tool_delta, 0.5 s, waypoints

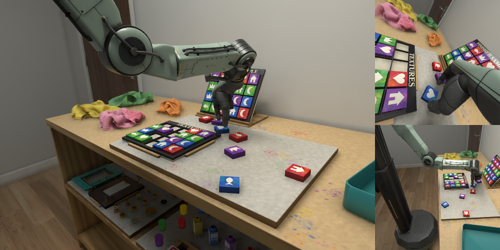R 111 280 860, 0 100 0, -18 0 98, 33, tips 19 20 149, 19 92 150, 8 52 89, -13 48 80. Base. Camera 348, -2 33 94, 100 5 0

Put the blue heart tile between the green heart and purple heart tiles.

R501500528500500500493t500505500i500495500m500500500r500500500 B500500500
